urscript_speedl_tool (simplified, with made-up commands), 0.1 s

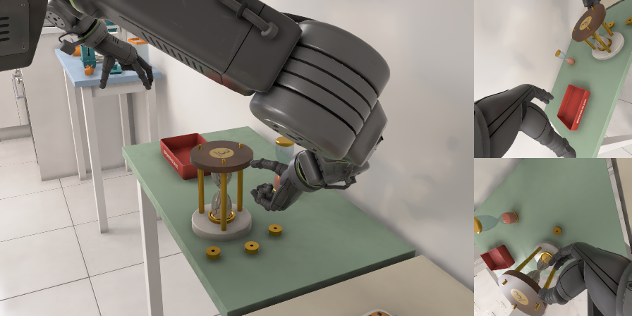R 42 393 755, -74 7 67, 12 99 3, 41, tips 12 12 104, 20 66 105, 5 67 105, -8 34 55, -18 33 50. L -243 304 1027, -3 95 31, -100 0 -9, 81, tips 13 11 103, 20 -89 104, 5 -89 105, -8 -34 56, -18 -32 50. Base. Camera 533, 0 42 91, 100 -1 0

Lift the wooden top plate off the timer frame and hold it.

right: speedl(in_tool([-0.019, -0.036, 0.016, 0.31, 0.30, 0.21]), a=5)
right: rq_move(125)
right: set_thumb([0.000, 0.000, 0.000])
right: set_index([0.000, 0.000, 0.000])
right: set_middle([0.000, 0.000, 0.000])
right: set_ring([0.000, 0.000, 0.000])
right: set_little([0.000, 0.000, 0.000])
left: speedl(in_tool([0.000, 0.000, 0.000, 0.00, 0.00, 0.00]), a=5)
left: rq_move(0)
left: set_thumb([0.000, 0.000, 0.000])
left: set_index([0.000, 0.000, 0.000])
left: set_middle([0.000, 0.000, 0.000])
left: set_ring([0.000, 0.000, 0.000])
left: set_little([0.000, 0.000, 0.000])
set_base([0.000, 0.000, 0.00])
